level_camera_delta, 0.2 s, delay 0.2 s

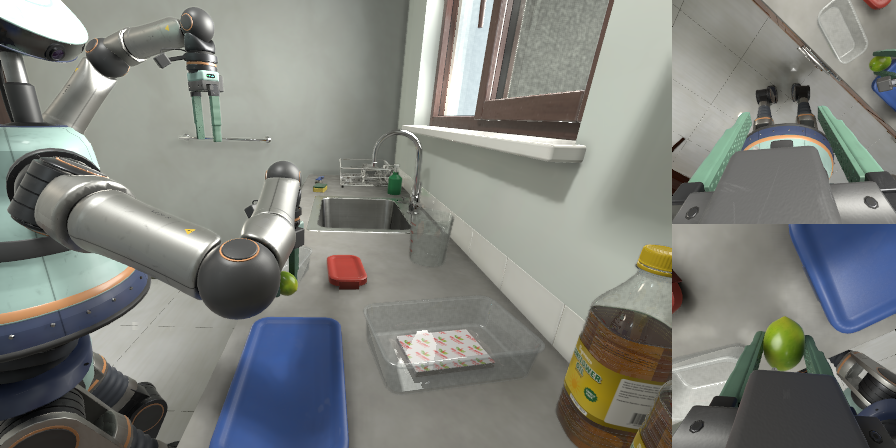R -99 343 585, -1 100 -1, -55 -2 -84, 44. L -305 53 776, 0 100 0, 71 0 -71, 80. Camera 404, 1 33 95, 100 -3 0

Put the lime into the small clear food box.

R492445563499489500495 L500500500
